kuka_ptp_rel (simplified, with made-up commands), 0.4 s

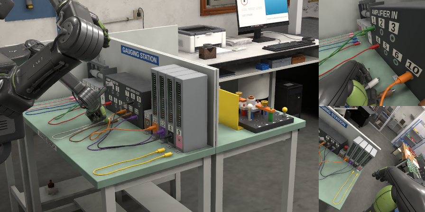R joints 142 49 -78 120 111 -105 75, 301 -167 440, 0 0 -100, 100 0 0, 96, tips 15 -12 123, 21 106 124, 4 106 125, -13 107 122, -28 104 102. L joints 90 36 -124 95 -137 81 -9, 566 287 2, 50 -4 -87, -11 -99 -2, 10, tips 17 -29 107, 18 -65 108, 6 -43 74, -10 -40 66, -22 -39 59. Torso joints 379. Base. Camera -256 -1504 710, 49 81 -31, 85 -53 -3

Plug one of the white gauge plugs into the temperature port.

L: PTP_REL {A1 0.39, A2 -0.31, A3 0.26, A4 -1.76, A5 3.18, A6 -0.16, A7 -3.79}
L: GRIP(1.0)
L: SET_thumb({thumb_x 0.0, thumb_y -2.0, thumb_z -0.5})
L: SET_index({index_x 1.4, index_y 6.1, index_z 0.3})
